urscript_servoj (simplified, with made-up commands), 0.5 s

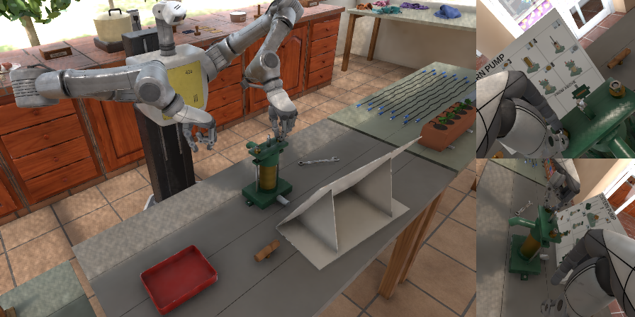R joints 101 82 -79 114 118 -56 -7, 595 -226 265, -1 0 -100, 51 86 0, 12, tips 15 31 135, 17 71 136, 7 47 80, -11 43 71. L joints 123 49 -111 114 77 -52 90, 658 37 222, -1 -1 -100, -99 13 1, 0, tips 17 -39 134, 17 -63 135, 7 -48 69, -11 -46 61. Torso joints 595. Base. Camera 1269 -652 765, -63 53 -57, 65 76 -3
right: servoj([1.7551, 1.4272, -1.3757, 1.9912, 2.0567, -0.9842, -0.1207])
right: rq_move(226)
right: set_thumb([0.015, 0.031, 0.135])
right: set_index([0.017, 0.071, 0.136])
right: set_middle([0.007, 0.047, 0.080])
right: set_ring([-0.011, 0.043, 0.071])
left: servoj([2.1450, 0.8609, -1.9389, 1.9890, 1.3393, -0.9055, 1.5624])
left: rq_move(255)
left: set_thumb([0.017, -0.039, 0.134])
left: set_index([0.017, -0.063, 0.135])
left: set_middle([0.007, -0.048, 0.069])
left: set_ring([-0.011, -0.046, 0.061])
set_torso([0.595])
set_base([0.000, 0.000, 0.0000])

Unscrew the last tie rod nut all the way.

right: servoj([1.7558, 1.4261, -1.3755, 1.9899, 2.0569, -0.9849, -0.1207])
right: set_index([0.016, 0.070, 0.136])
right: set_middle([0.007, 0.047, 0.079])
right: set_ring([-0.011, 0.044, 0.071])
left: servoj([2.2353, 0.5551, -1.9669, 1.7284, 1.7536, -1.4259, 2.3061])
left: set_thumb([0.018, -0.053, 0.130])
left: set_index([0.019, -0.048, 0.130])
left: set_middle([0.007, -0.048, 0.068])
left: set_ring([-0.011, -0.046, 0.060])
set_base([0.000, 0.000, -0.0002])
